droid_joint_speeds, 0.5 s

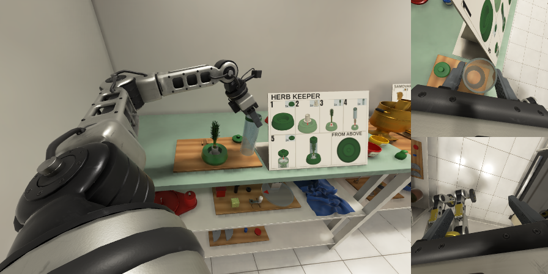R joints 10 112 13 120 -59 98 -148, 296 -359 254, 0 0 -100, 0 -100 0, 110. L joints 109 78 -100 98 -82 62 -5, 514 380 189, 54 -25 -80, -42 -91 0, 57. Torso joints 378. Base. Head 56 33. Camera 90 74 432, 47 70 -55, 83 -56 0

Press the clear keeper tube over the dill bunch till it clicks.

[0.00, 0.00, 0.00, 0.00, 0.00, 0.00, 0.00, 0.00, 0.49, -0.05, 0.09, -0.07, 0.02, 0.56, 0.28, 0.58, -0.001, 0.000, 0.000, 0.000, 0.00, 0.00]
